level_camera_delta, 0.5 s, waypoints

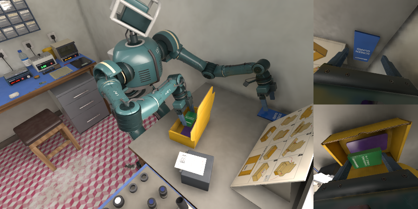R 83 632 620, 26 95 -17, 52 1 85, 89. L 514 658 695, 31 91 -27, 66 0 75, 97. Base. Camera 729, -8 65 76, 99 12 0

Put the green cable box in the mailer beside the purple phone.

R508562498500500500498 L516554480500500500500 B500500500
